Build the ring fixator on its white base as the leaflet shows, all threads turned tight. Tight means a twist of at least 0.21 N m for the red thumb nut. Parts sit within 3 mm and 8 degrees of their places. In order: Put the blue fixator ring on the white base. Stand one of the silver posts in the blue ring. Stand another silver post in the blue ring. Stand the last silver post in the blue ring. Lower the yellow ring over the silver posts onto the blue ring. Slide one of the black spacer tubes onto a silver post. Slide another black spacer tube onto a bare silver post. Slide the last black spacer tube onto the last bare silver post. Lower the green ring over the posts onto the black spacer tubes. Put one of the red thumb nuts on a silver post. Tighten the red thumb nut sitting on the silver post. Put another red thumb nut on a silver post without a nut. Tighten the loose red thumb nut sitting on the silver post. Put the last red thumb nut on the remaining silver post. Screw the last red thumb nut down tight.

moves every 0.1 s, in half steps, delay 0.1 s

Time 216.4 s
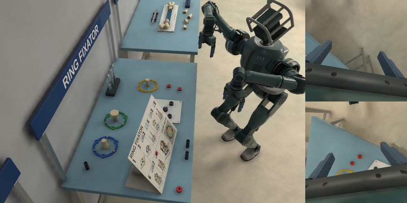C544 R580745621500600500550500414110e592704694 L605767522500600500550500413110e678724512

hold
L510498502
L524494505
L552486511
L580480518
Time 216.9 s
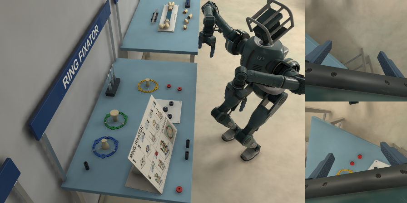C544 R580745621501600500550500414110e592704694 L610766523500600500550500413110e683724510

L598474522
L606474523e588506486
L606474523e588508493
L603474524e582514494
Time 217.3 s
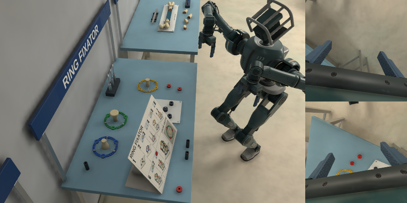C544 R580745621501600500550500414110e591704694 L632760528500600500550500413110e701725507

L585478520
L560484513
L534492507
hold
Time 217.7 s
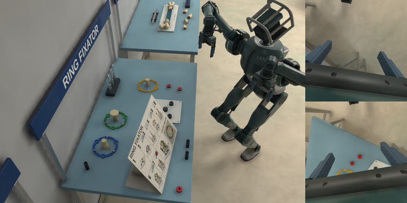C544 R580745621501600500550500414110e591704694 L646757531500600500549500413110e712728507

hold
hold
R500498500 L500498500
R500490500e500490500 L500490500e502488501
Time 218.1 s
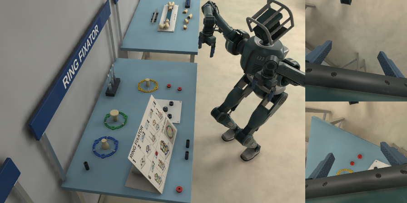C544 R580745621501600500550500414110e592704694 L646757531500600500549500413110e712728507

R500474500e500474500 L500474500e502472501
R500458500e500460500 L500458500e500458500
R500448500e501454498 L500448500e497452501
R500448500e501454498 L500448500e497454501
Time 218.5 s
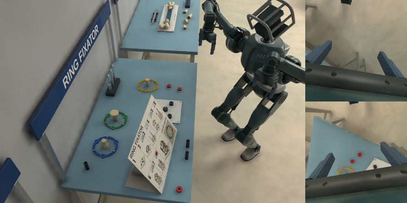C544 R580735621500600500550500414110e592697694 L646747531500600500549500413110e711721507

R500452500e501456498 L500452500e500456500
R500458500e500458500 L500458500e500458500
R500460500e500458500 L500460500e500458500
R500468500e499460502 L500470500e503462499
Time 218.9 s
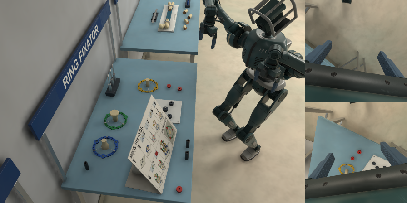C544 R580726621500600500550500414110e592687694 L646738531500600500549500413110e711711507

R500484500e498472504 L500484500e503476499
hold
hold
R500498500
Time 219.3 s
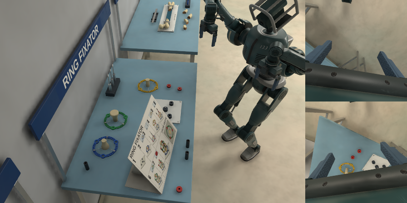C544 R580726621501600500550500414110e592684694 L646737531500600500550500413110e712708507

hold
hold
B502501499
B506504497
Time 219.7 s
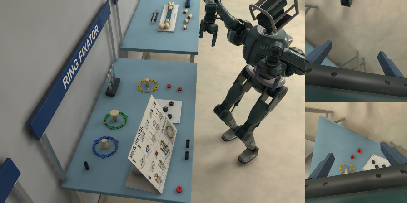C544 R580725621500600500550500413110e592684694 L646737531500600500549500413110e711708506

B511508495
B516512493
B521515491
B525518488
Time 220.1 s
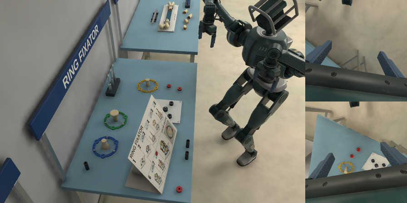C544 R576725615500600500548500412110e590684689 L639737523500600500547500412110e706708499

B530522486
B534525485
B538527483
B542529481
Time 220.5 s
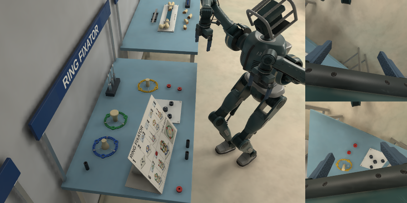C544 R569725605500600500545500410110e585684677 L629737510500600500544500410110e692708482

B545531480
B547533479
B549535477
B552537476
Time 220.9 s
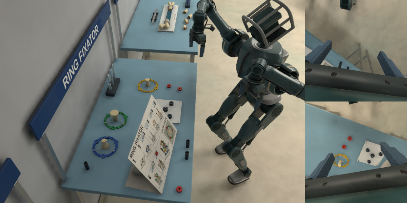C544 R557725590500600500539500408110e577684661 L610737492500600500538500407110e672708460

B554538476
B555538476
B555538475
B554538475
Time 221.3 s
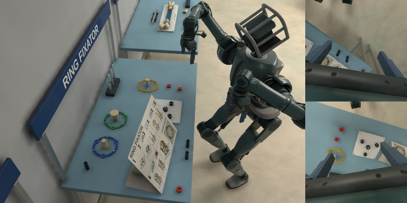C544 R539725572500600500531500405110e567684643 L585737470500600500530500405110e647708435

B554538475
B554537476
B553537476
B551536477
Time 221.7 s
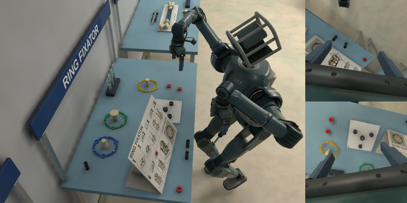C544 R525725559500600500525500403110e556684627 L564737454501600500524500403110e621708413

B548534478
B545532480
B542530481
B539528482
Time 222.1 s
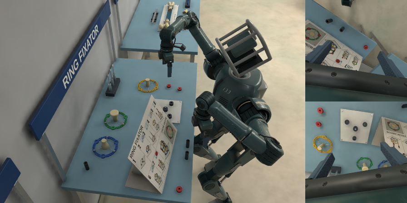C544 R510725547500600500519500402110e546684613 L543737440501600500518500402110e597708396

B536525484
B531522486
B527519488
B522516490
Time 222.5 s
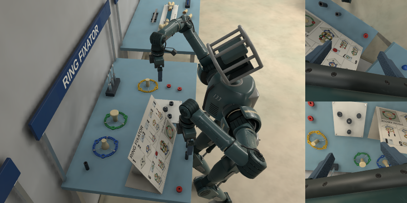C544 R499725540501600500515500401110e538684603 L527737431501600500514500401110e579708384

B518513492
B512509494
B507505496
hold
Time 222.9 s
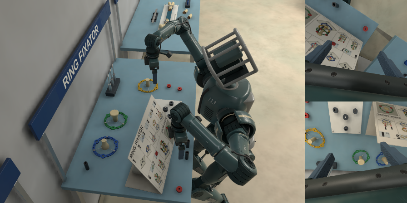C544 R495725537501600500513500401110e534684600 L520737428501600500512500401110e572708380

hold
hold
hold
hold
E497501
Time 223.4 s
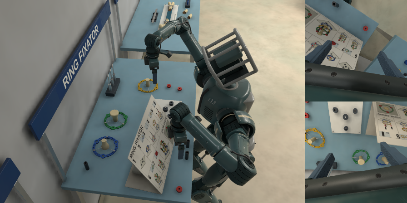C544 R495725537500600500513500401110e534684600 L521737428500600500512500401110e572708380

E478508
E449520
E421530
E410535
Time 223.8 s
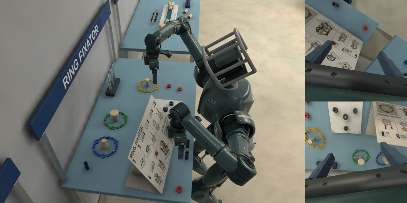C544 R495725537500600500513500401110e534684600 L520737428500600500512500401110e572708380

E422530
E451519
hold
hold
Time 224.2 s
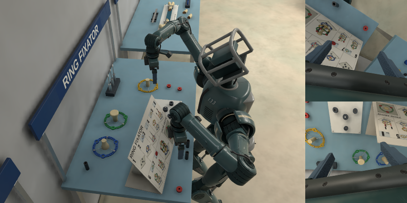C544 R495725537500600500513500401110e534684600 L520737428500600500512500401110e572708380

hold
hold
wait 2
R491508493499506498500
R478518483500514496460
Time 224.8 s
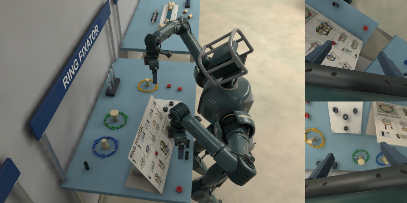C544 R495725537500600500512500401110e534684599 L520737428500600500512500401110e572708380

R461534469501532491460
R447546457499550487460
R438554450498562486460e454508437
R434556446496566484460e452514433
